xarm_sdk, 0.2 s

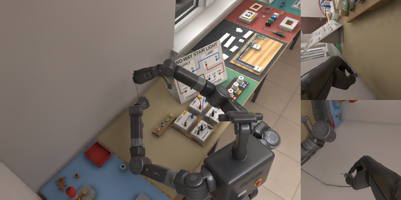R 701 170 346, 82 11 -56, -13 99 0, 1, tips 16 35 124, 16 58 125, 7 45 63, -11 43 56, -22 42 51. L 730 159 62, 77 9 -63, 1 99 14, 0, tips 15 -37 124, 16 -58 125, 7 -44 65, -10 -40 58, -21 -40 53. Base. Camera -217 588 1379, 55 -30 -78, -51 -86 -3
right.set_servo_cartesian([701.3, 169.5, 345.5, 179.8, 55.7, -172.6])
right.set_gripper_position(11)
right.move_thumb(16.1, 35.4, 124.4)
right.move_index(15.9, 57.9, 125.0)
right.move_middle(6.6, 45.2, 63.4)
right.move_ring(-10.5, 42.8, 56.3)
right.move_little(-22.0, 41.9, 51.3)
left.set_servo_cartesian([729.6, 159.2, 61.6, 167.4, 49.7, 169.9])
left.set_gripper_position(0)
left.move_thumb(14.9, -36.6, 124.1)
left.move_index(16.1, -57.9, 125.3)
left.move_middle(6.7, -44.3, 65.3)
left.move_ring(-9.6, -40.0, 58.2)
left.move_little(-21.3, -40.1, 52.7)
base.move(0.0, 0.0, 0.0)

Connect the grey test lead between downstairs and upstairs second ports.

right.set_servo_cartesian([701.7, 169.1, 355.9, 180.5, 55.0, -172.1])
right.set_gripper_position(0)
right.move_thumb(16.1, 43.4, 121.4)
right.move_index(17.0, 50.2, 122.4)
right.move_middle(6.6, 45.3, 63.6)
right.move_ring(-10.7, 43.1, 55.9)
right.move_little(-21.6, 41.9, 51.3)
left.set_servo_cartesian([728.6, 159.4, 72.6, 167.4, 49.2, 170.0])
left.set_gripper_position(1)
left.move_thumb(16.9, -53.2, 117.7)
left.move_index(18.8, -41.3, 119.1)
left.move_middle(6.7, -44.3, 63.2)
left.move_ring(-9.6, -40.8, 56.9)
left.move_little(-21.3, -40.9, 51.3)
